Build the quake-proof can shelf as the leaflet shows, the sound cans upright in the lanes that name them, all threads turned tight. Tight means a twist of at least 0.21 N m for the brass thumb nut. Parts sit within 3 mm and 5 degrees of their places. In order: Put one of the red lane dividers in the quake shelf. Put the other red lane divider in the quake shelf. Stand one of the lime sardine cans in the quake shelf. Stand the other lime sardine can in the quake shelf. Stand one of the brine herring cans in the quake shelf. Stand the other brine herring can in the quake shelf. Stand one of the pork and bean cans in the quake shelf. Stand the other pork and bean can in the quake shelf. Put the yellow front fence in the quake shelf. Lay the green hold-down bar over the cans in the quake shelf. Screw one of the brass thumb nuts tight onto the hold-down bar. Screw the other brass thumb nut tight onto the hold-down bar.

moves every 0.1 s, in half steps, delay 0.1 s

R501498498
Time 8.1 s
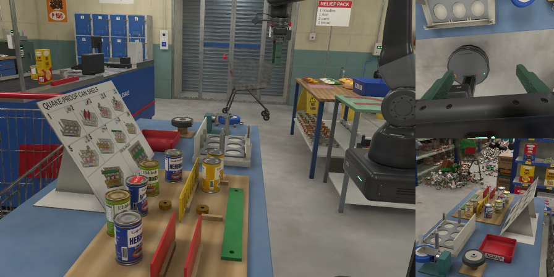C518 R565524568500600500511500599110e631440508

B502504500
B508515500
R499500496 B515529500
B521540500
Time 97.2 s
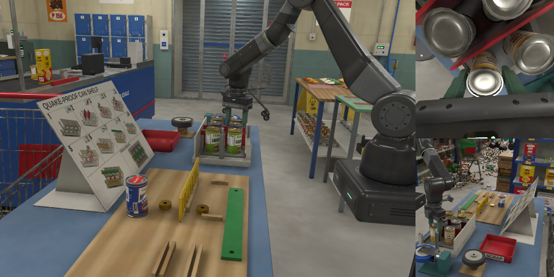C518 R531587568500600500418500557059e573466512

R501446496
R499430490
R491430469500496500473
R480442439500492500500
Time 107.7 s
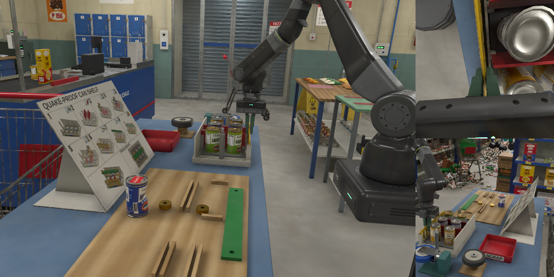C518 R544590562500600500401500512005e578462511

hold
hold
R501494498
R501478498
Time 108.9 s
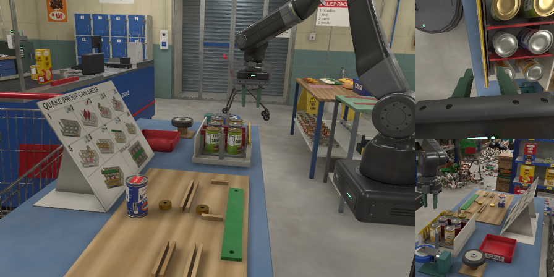C518 R541559546500600500401500512056e593447490

R480506383
R480516381
R480518381
R480520381
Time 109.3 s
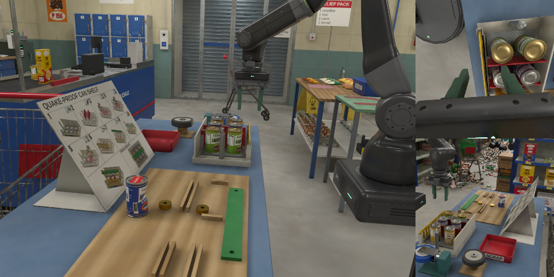C518 R537561523500600500401500512056e595444479

R478520382
R478520382
R478520382
R478520382
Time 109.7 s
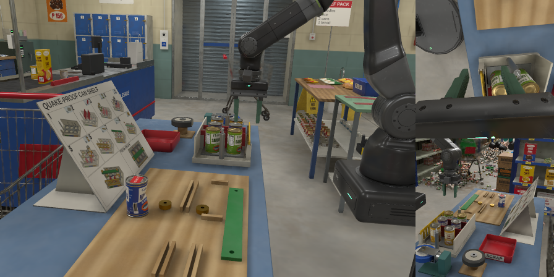C518 R532566497500600501401500512056e594444470

R478520382
R478520382
R478522382
R478524382
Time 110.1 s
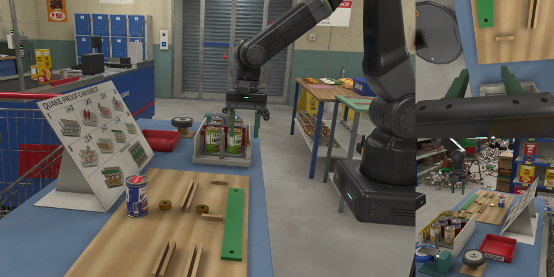C518 R527570471500600501401500512056e590445460

R479528385
R480536395
R483544413
R489544449
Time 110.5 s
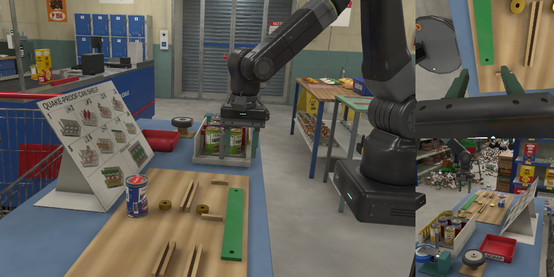C518 R523577447500600501401500512056e583450449

R494536479
R499520496
R502506499
hold
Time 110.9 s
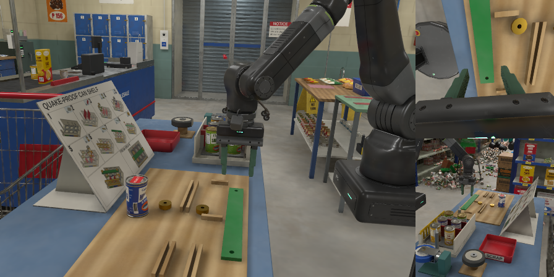C518 R522584442500600500401500512056e579452446

hold
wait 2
R501498504
hold
hold
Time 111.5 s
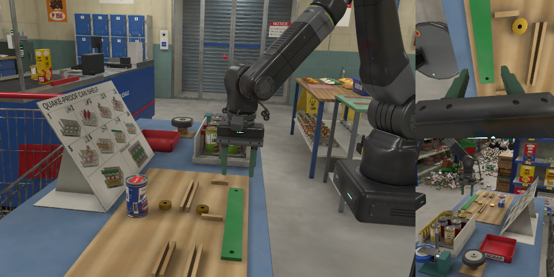C518 R522584442500600500401500512056e579452446

R502502499
R500516492
R498530480
R496548466
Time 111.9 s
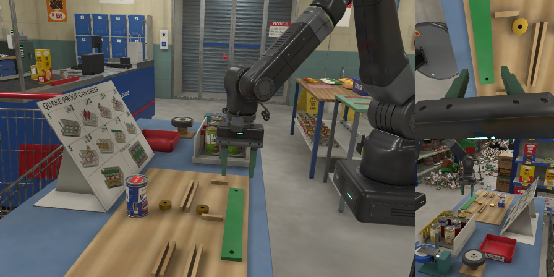C518 R521587440500600500401500512056e576454444

R496558459
R498554465
R500544479
R502538491
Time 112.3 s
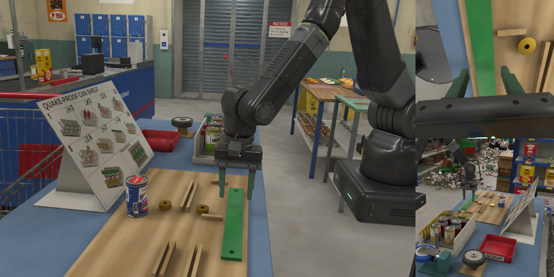C518 R521598433500600500401500512056e568461437

R501532498501498502460
R501520502501498502460
R503506503498500501460
hold
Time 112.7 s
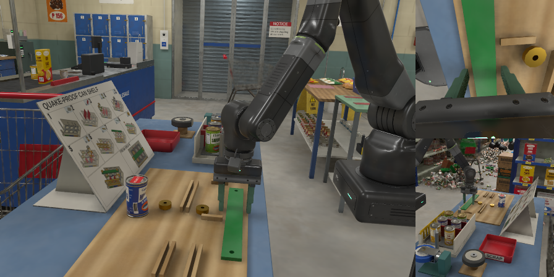C518 R521604432500600500401500511049e565464435

R501498502500500500461
hold
hold
hold
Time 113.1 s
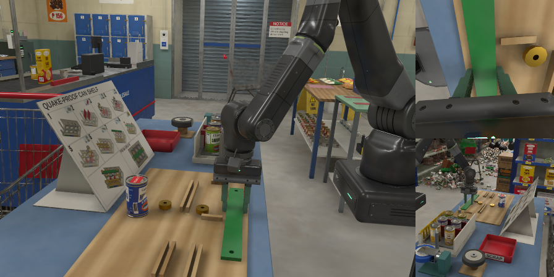C518 R520604433500600500401500511040e565464435

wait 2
R502478501
R502454506
R502428522
R502410543
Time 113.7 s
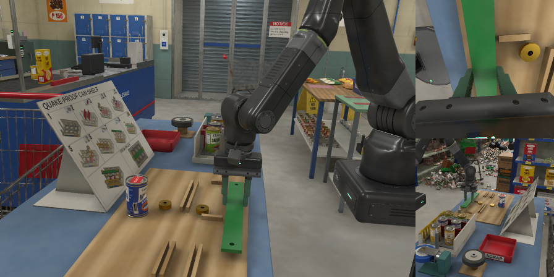C518 R520595434500600500401500511040e571459439

R504408570
R504420591
R504438605
R504450612
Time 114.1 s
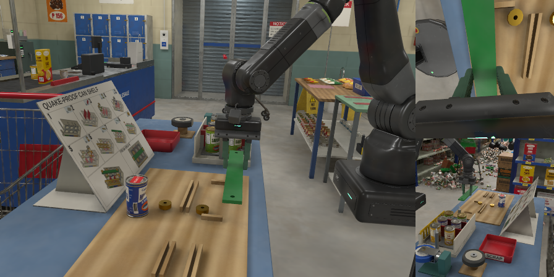C518 R521578453500600500401500511040e582450452

R503458616
R504466620
R505472622
R503478622
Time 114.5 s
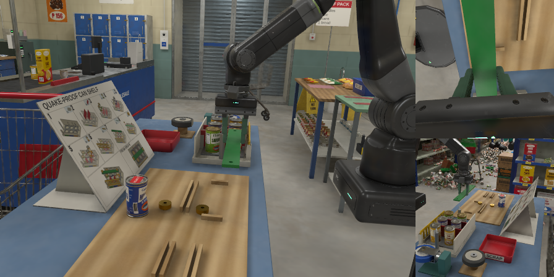C518 R521571479500600500401500511040e586447464

R503482622
R503484622
R503486622
R503488622
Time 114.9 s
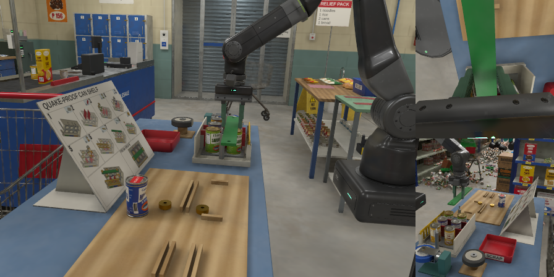C518 R521567505500600500401500511040e585448475

R503488622
R503490622
R503492624
R503494624
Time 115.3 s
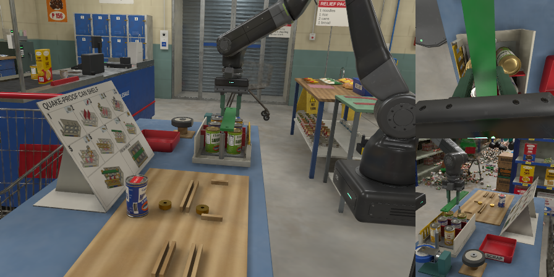C518 R522565536500600500401500511040e581452488

R503496622
R502498618501502502500
R503506608
R504512591
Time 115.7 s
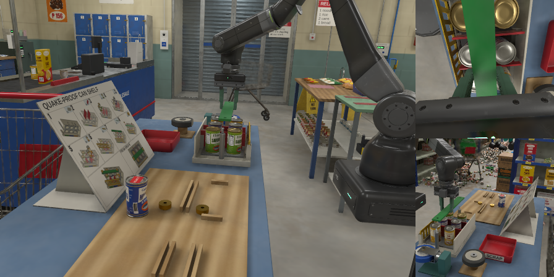C518 R522566559499600499401500512040e577459502

R502518558
R501520525
R501512504
R501502498
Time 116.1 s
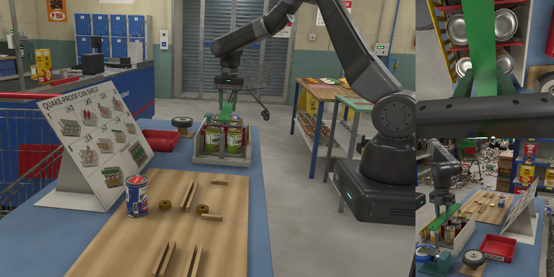C518 R522570567499600500401499512040e575463507

R501496498500500500500
hold
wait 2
R501496496
R502496493
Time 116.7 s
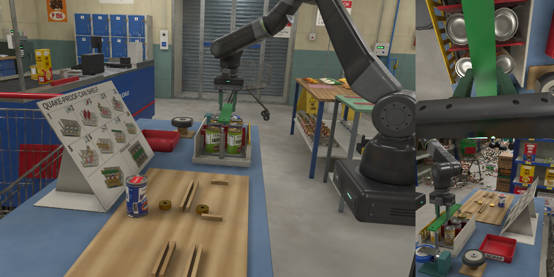C518 R522570567500600500401500512040e574463507

hold
hold
hold
R499498484
R497500470
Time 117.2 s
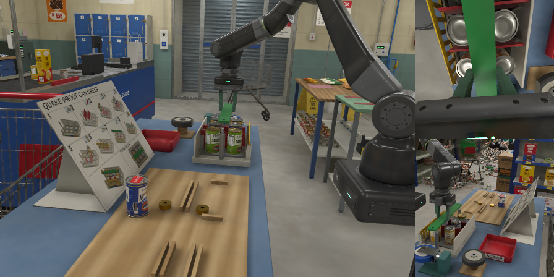C518 R522570566500600500401500512040e575462506

R496498464
R499500469
R499506482
R500512492
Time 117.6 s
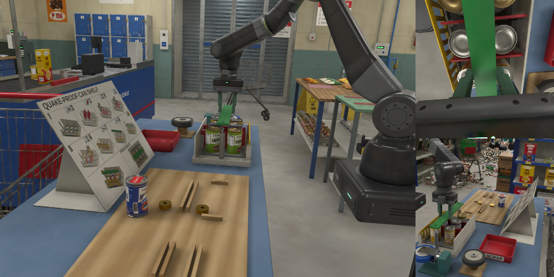C518 R521571560500600500401500512040e574461503

R501518498
R503520497
R504520499
R501518498
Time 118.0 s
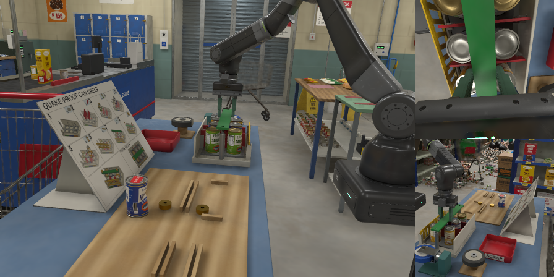C518 R521575559500600500401500512040e573463504

R501510498
R501502498
hold
hold
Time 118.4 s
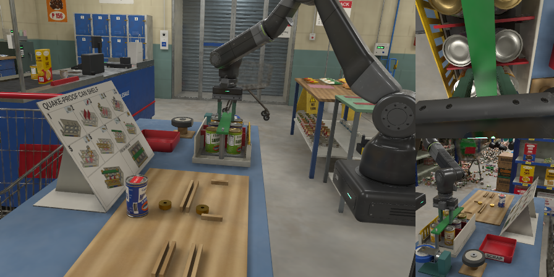C518 R521578559500600500401500512040e572464505

R501498498500500500510
R501498498500500500508
hold
hold
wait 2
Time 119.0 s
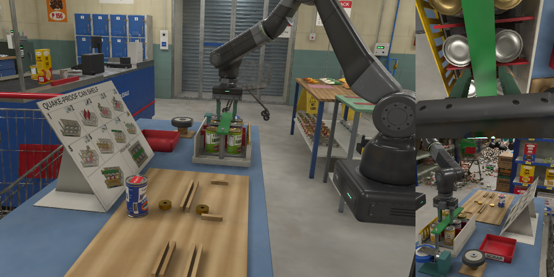C518 R521578559500600500401500512048e572464505

R501490498
R503472495
R500462477500496500503
R494460450500490500500
R488470418500484500500
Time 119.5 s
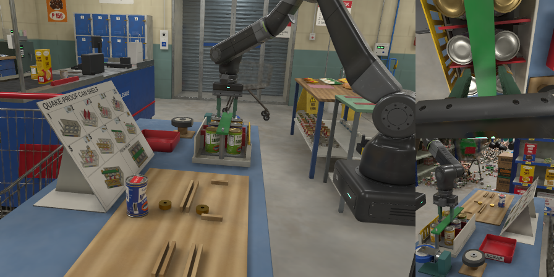C518 R520572556500600500400500510048e575460500

R484480390500480500500
R482488376500476500500
R481494372500476500500
R481500372500476500500
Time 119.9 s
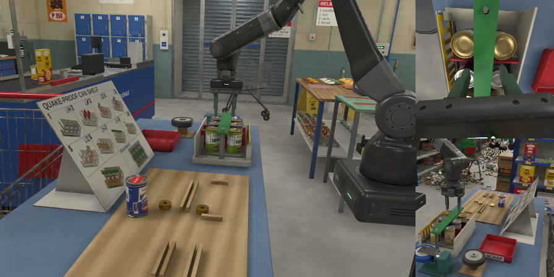C518 R517568532500600501400500494051e577454487

R481504372500476500500
R482506374498476501500
R482506374498476501500
R482508374498476501500
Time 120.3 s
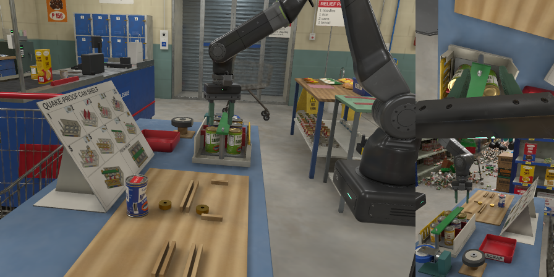C518 R512570505500600501403500475051e577452474

R481510372500476500500
R482510374500476500500
R482512374498476501500
R482516376498476501500
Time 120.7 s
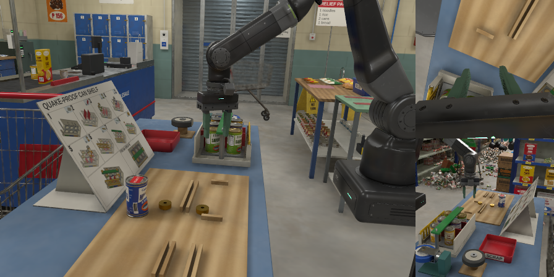C518 R508572476500600501409500458051e576452461

R482518376498476501500
R480522377498476501500
R481526378498476501500
R483534384498478501500
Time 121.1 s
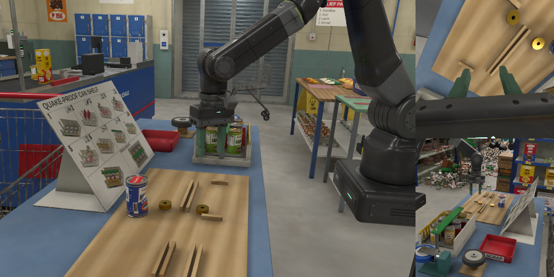C518 R504577449500600501419500442051e571456448

R486544396498480501500
R489548422500486500500
R494544458500492500500
R498530486
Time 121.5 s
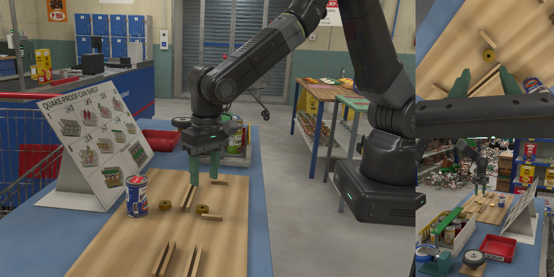C518 R501587429500600501427501432051e565464438

R502512499
hold
hold
R501498502
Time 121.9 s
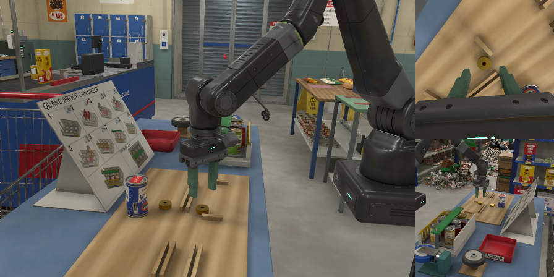C518 R500590428500600500427500431051e564464437

hold
hold
R502498506
hold
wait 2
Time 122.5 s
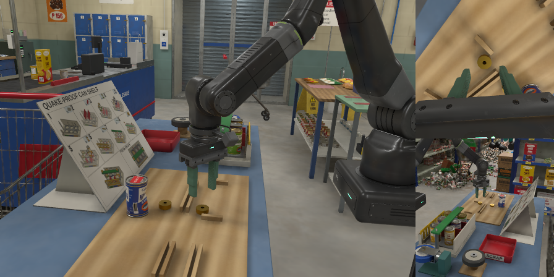C518 R500590428500600500427500431051e564464437

R502514501
R502530501
R502544501
R502550501
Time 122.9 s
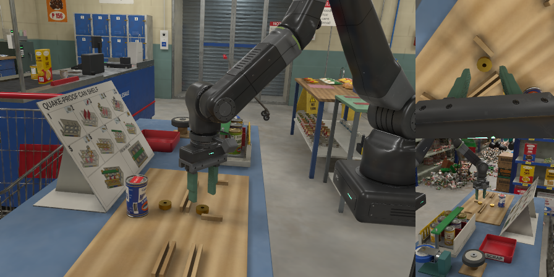C518 R500596428500600500427500431051e561468436

R502546501
R502534501498500501460
R503516503498500501460
R503502503501500502460
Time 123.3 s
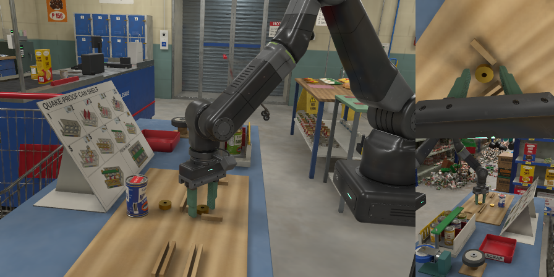C518 R500604428500600500427500431051e557472435

hold
R502498499500500500500
R501498502500500500468
R501498502
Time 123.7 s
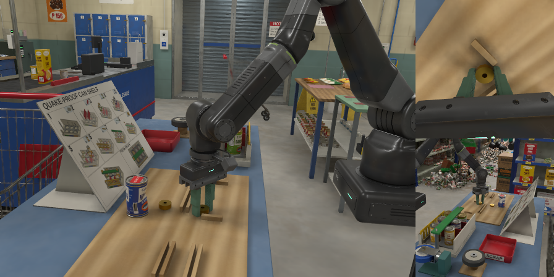C518 R500603428500600500427500431031e557472434

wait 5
R502478501
R504456505
R505428517500504500500
R506410534500508500500
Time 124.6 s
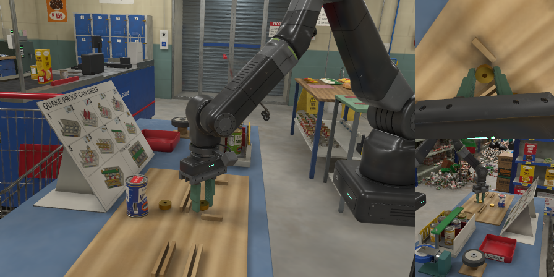C518 R501597429499600500427500432031e562466437

R510410562500514500500
R515424587500520500500
R518446605499526498500
R519464613500528500500
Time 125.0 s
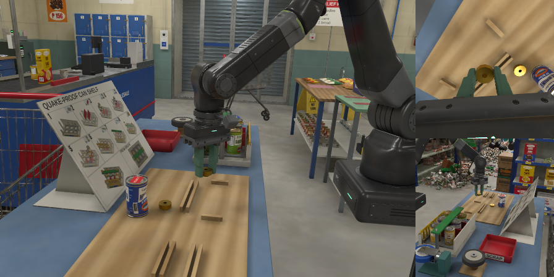C518 R503579444499600500419500441031e571456449

R520476617500528500500
R522480618500528500500
R521480621502530499500
R521482621502530499500
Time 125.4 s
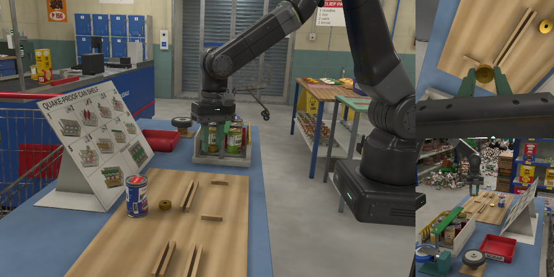C518 R507574470500600499408499460031e575453462

R520482619500528500500
R520482619500528500500
R520482619502530499500
R518482618502530499500
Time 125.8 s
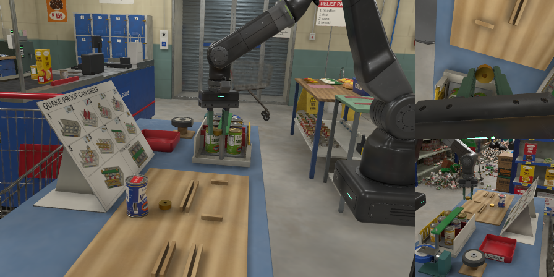C518 R511570500500600499401500485031e577452473

R520482617502528499500
R520482619502528499500
R520482619500528500500
R520482617500530500500
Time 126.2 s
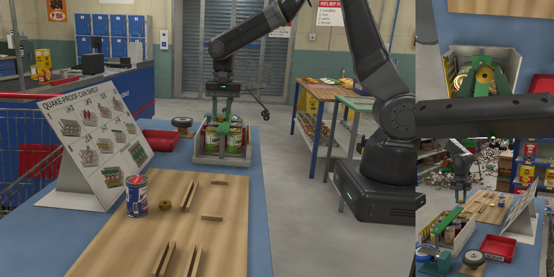C518 R515566526500600499400500507031e578453485

R520482617502530499500
R520482617502528499500
R520480617502528501500
R520482617501528502500
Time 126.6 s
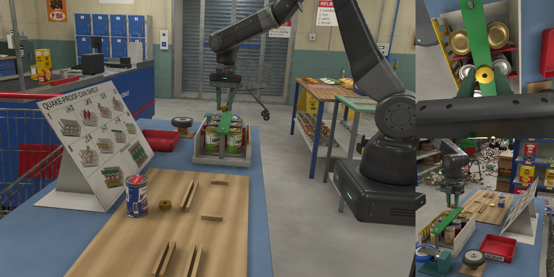C518 R519563549500600500403500526031e577457498

R520482617500530500500
R519486613502528499500
R518492597502524499500
R516498577500520500500
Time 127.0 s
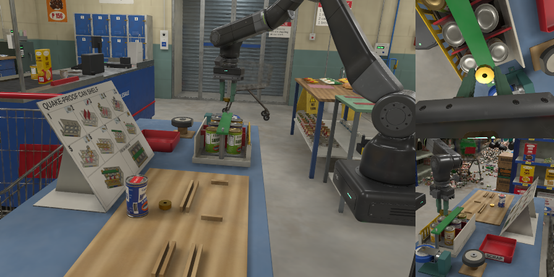C518 R522560575500600500411500546031e576464511

R510506547500512500500
R504512522502506499500
hold
R501500498
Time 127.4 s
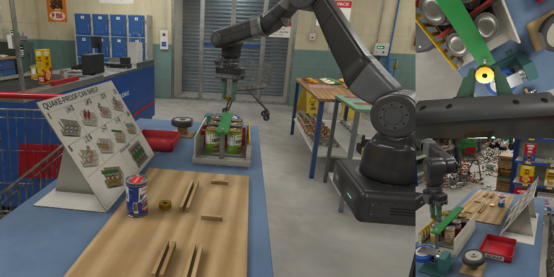C518 R524562584500600500415500553031e575467516

hold
hold
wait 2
R503496495
R502496493
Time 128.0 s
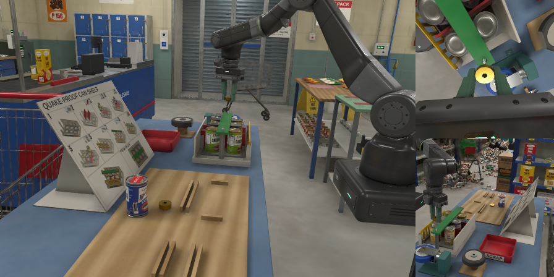C518 R524562584500600500415500553031e575467515

hold
R501498498
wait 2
R501510498
R501524498
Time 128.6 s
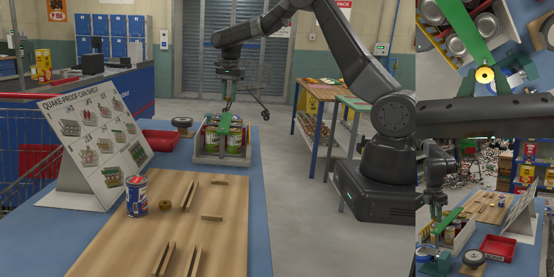C518 R524562584500600500415500553031e575467515

R502534499
R502538499
R503532497
R503520497501500502500
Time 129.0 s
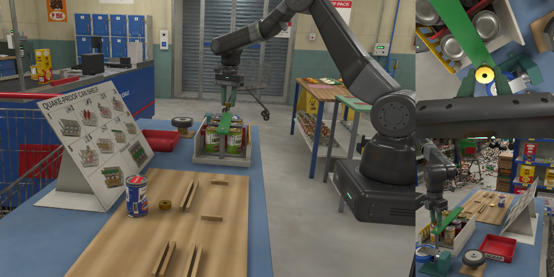C518 R524571584500600500415500553031e573470517

R501514498
R501514498
R501508498
hold
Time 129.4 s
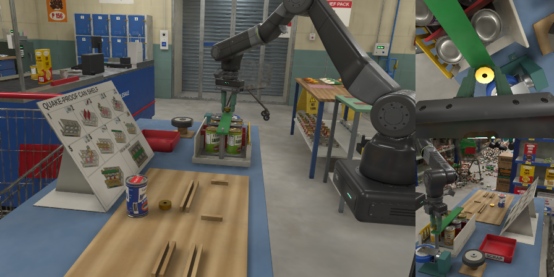C518 R524574584500600500415500553031e572471518

R501500498
hold
R501500498500502500500
R501500498500536500500
R501500498500580500500
R501500498500602500500
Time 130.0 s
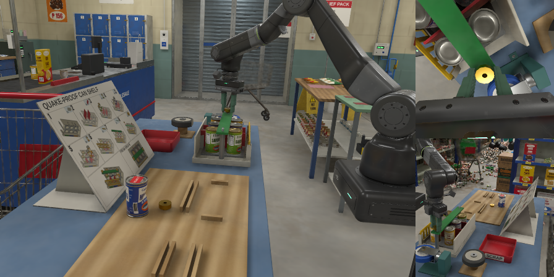C518 R524574584500600500427500569031e572471518

R501500498500608500500
R501500498500610500500
R501500498500610500500
R501500498498608501500
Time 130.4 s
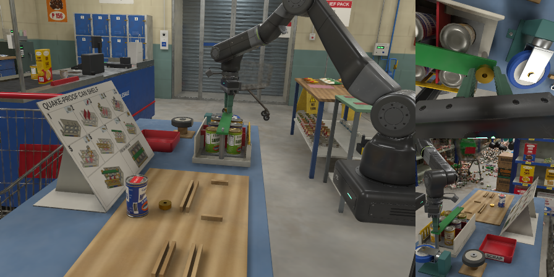C518 R524574584500600500500500600031e572471518

R501500498498608501500
R501500498500610500500
R501500498500610500500
R501500498500608500500
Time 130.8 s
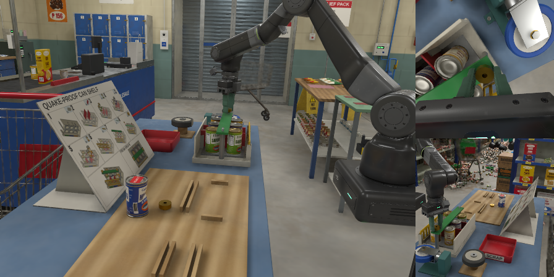C518 R524574584500600500573500568031e572471518

R501500498500608500500
R501500498501608502500
R501500498500608500500
R501500498500608500500
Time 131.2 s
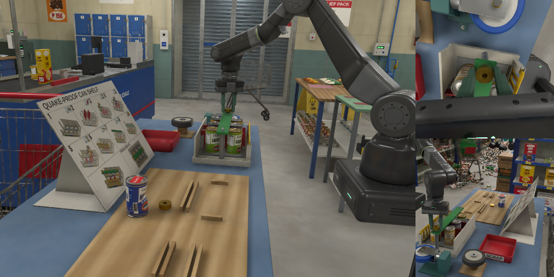C518 R524574584500600500600500493031e572471518

R501500498501608502500
R502500499500608500500
R502500499500608500500
R502500499501608502500
